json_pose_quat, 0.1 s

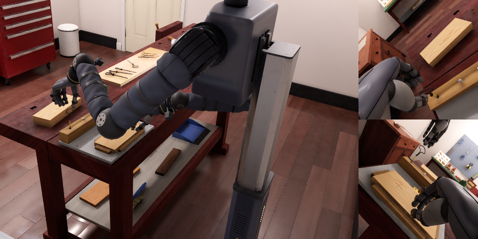R 402 -18 57, 36 13 -93, 87 32 38, 2, tips 15 38 124, 21 56 126, 4 55 125, -12 56 122, -28 58 109. L 627 113 159, 0 0 -100, -100 5 0, 26, tips 15 -26 125, 21 -67 125, 4 -67 125, -12 -68 122, -28 -70 109. Base. Camera -295 1071 848, 36 -79 -50, -89 -46 7
{"right": {"position": [0.402, -0.018, 0.057], "rotation": [0.111, 0.563, 0.803, 0.158], "gripper": 0.002, "thumb": [0.015, 0.038, 0.124], "index": [0.021, 0.056, 0.126], "middle": [0.004, 0.055, 0.125], "ring": [-0.012, 0.056, 0.122], "little": [-0.028, 0.058, 0.109]}, "left": {"position": [0.627, 0.113, 0.159], "rotation": [0.000, -0.688, 0.726, 0.001], "gripper": 0.026, "thumb": [0.015, -0.026, 0.125], "index": [0.021, -0.067, 0.125], "middle": [0.004, -0.067, 0.125], "ring": [-0.012, -0.068, 0.122], "little": [-0.028, -0.070, 0.109]}, "base": [0.000, 0.000, 0.000]}

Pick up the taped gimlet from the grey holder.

{"right": {"index": [0.021, 0.055, 0.125], "middle": [0.004, 0.056, 0.125], "ring": [-0.012, 0.057, 0.122], "little": [-0.027, 0.058, 0.109]}, "left": {"position": [0.628, 0.114, 0.154], "rotation": [0.000, -0.694, 0.720, 0.001], "index": [0.021, -0.067, 0.126]}}
